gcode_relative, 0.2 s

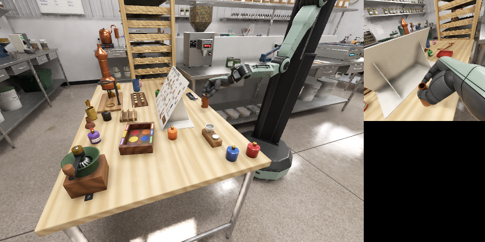R 679 -366 129, 71 -19 -68, -26 -97 0, 8, tips 19 37 148, 21 75 150, 8 54 76, -13 51 68. Base. Camera 1502 48 486, -69 -51 -52, -59 80 0

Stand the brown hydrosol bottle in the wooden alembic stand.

G91 G1 X-19.8 Y27.9 Z29.4 A0.1 B0.1 C1.0 S0.0
